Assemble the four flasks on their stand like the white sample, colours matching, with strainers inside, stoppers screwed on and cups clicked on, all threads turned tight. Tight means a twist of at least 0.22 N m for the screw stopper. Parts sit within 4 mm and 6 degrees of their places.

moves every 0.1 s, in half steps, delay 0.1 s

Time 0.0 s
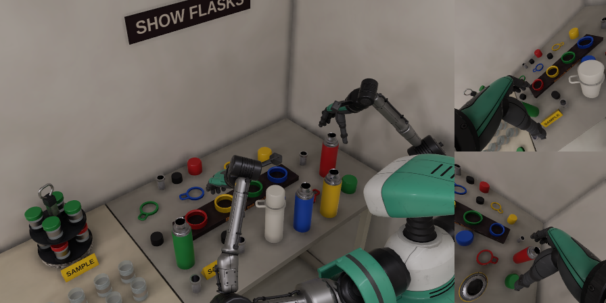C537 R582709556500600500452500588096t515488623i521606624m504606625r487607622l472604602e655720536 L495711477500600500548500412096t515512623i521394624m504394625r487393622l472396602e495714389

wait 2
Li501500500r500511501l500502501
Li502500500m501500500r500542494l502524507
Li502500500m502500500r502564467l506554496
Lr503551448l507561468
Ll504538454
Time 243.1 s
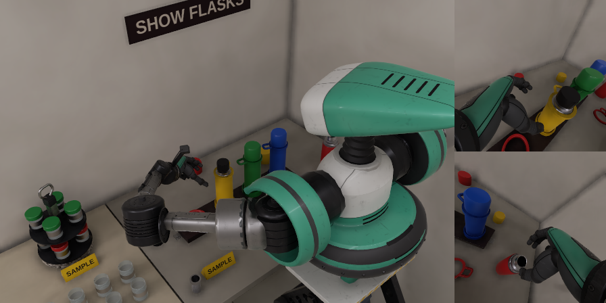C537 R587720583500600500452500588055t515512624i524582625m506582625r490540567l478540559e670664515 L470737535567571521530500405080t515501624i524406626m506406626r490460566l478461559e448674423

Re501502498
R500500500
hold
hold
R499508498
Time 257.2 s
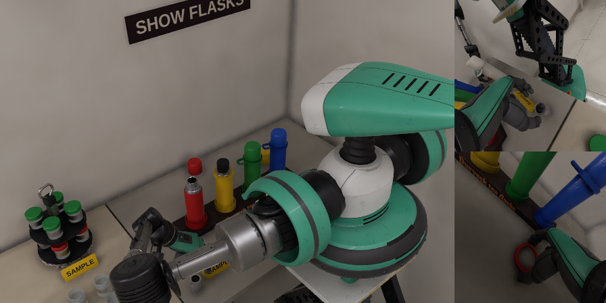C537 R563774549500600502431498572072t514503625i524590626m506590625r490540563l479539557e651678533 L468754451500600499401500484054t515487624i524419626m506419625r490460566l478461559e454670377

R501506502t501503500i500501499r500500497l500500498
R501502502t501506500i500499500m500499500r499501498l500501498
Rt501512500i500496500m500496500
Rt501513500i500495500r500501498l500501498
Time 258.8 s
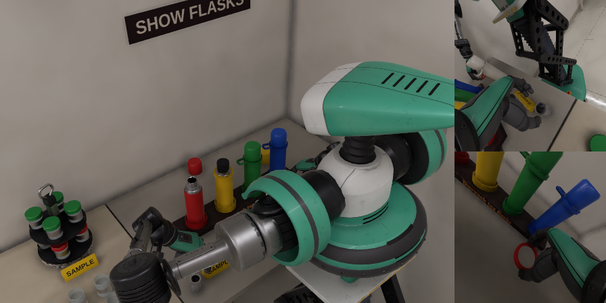C537 R558759548498600503430497572061t515510625i524585626m506586625r489543556l478541551e653674532 L468754451500600499401500484054t515487624i524419626m506419625r490460566l478461559e454670377

R445402483498498499500e473482522
R445402483
R445400483
R443402480501498498500
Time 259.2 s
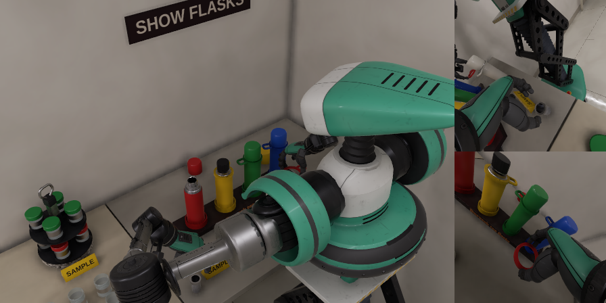C537 R547738544499600502430498571061t515510625i524585626m506586625r489543556l478541551e649671536 L468754451500600499401500484054t515487624i524419626m506419625r490460566l478461559e454670377

R441402482
R435410480
R427422478498498499500e422474535
R416444473e402478533
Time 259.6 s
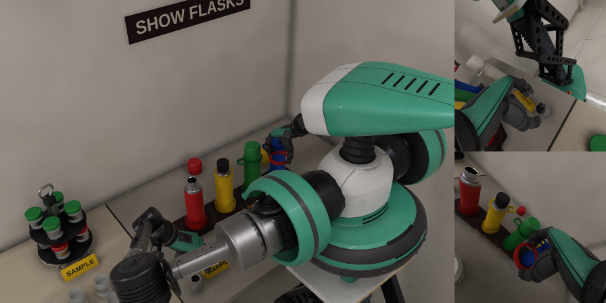C537 R534719540499600502429498570061t515510625i524585626m506586625r489543556l478541551e637668542 L468754451500600499401500484054t515487624i524419626m506419625r490460566l478461559e454670377

R406464472500498500500e391488526
R399484468500498500500e381498517
R391490466499496502500e381494509
R392504464e378500498
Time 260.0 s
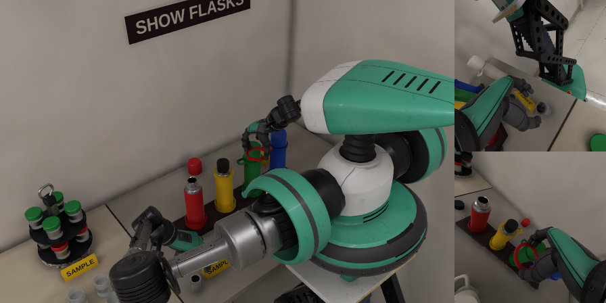C537 R514711534500600501428499569061t515510625i524585626m506586625r489543556l478541551e615664548 L468753451500600499401500484054t515487624i524419626m506419625r490460566l478461559e454669377

R391500466500498500500e381502488
R391496466499498502500e389498480
R391504466499496502500
R391504466
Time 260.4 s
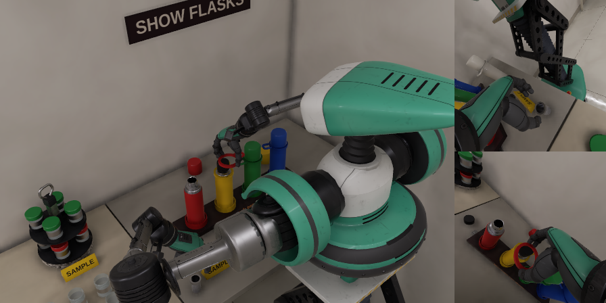C537 R488712526500600500426500567061t515510625i524585626m506586625r489543556l478541551e585664544 L468754451500600499401500484054t515487624i524419626m506419625r490460566l478461559e454670377

R393506467
R407518470502498501500
R421528476t500512499e431508456
R444534485499498502500
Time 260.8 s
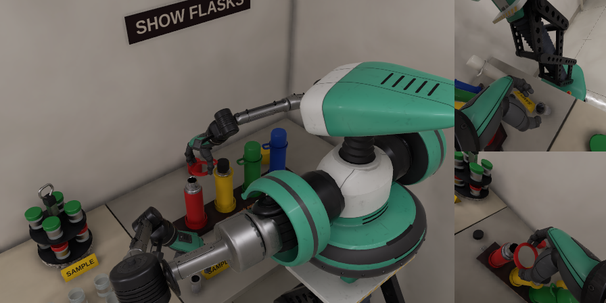C537 R470714520501600500425500566061t515510625i524585626m506586625r489543556l478541551e570666537 L468754451500600499401500484054t515487624i524419626m506419625r490460566l478461559e454670377

R463530492
R484522500
hold
hold
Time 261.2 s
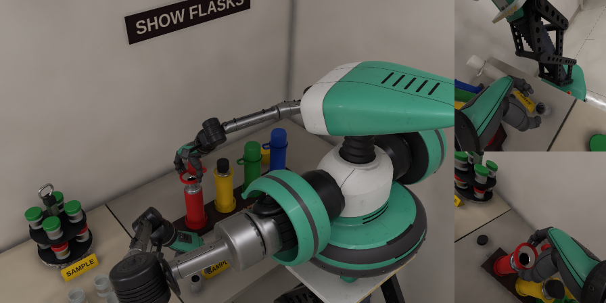C537 R463719518500600500425500566061t515510625i524585626m506586625r489543556l478541551e562668532 L468754451500600499401500484054t515487624i524419626m506419625r490460566l478461559e454670377

R502500501
hold
R502504501502500501500
R506510502
R506520502
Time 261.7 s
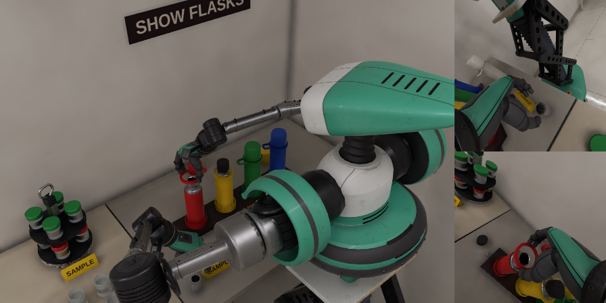C537 R463719518500600500425500566061t515510625i524585626m506586625r489543556l478541551e562668532 L468754451500600499401500484054t515487624i524419626m506419625r490460566l478461559e454670377

R504528501
R502536501
R502538501
R502536501
